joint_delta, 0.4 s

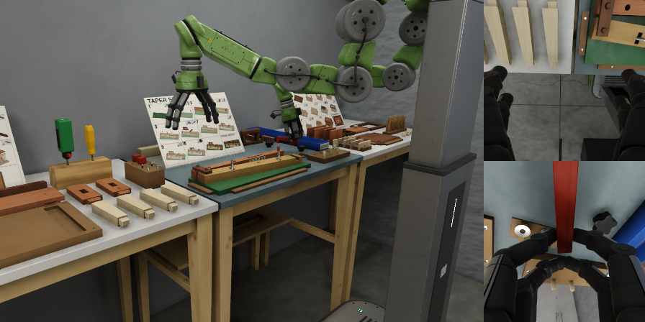R joints -13 15 62 10 124 127 -146, 540 -133 77, -20 -23 -95, 41 -90 13, 12, tips 19 -13 146, 18 14 146, -18 6 143, -18 -5 143. L joints 45 3 84 31 73 -162 117, 411 528 243, 0 0 -100, 0 -100 0, 126, tips 18 74 147, 18 -74 147, -18 -74 147, -18 74 147. Torso joints 802. Base. Camera -491 1182 436, 70 -66 -27, -69 -73 1

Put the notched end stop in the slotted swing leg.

R423361644533477619606488t500514494i500482492m500489495r500511495 L499500499501499500500500 B500500500
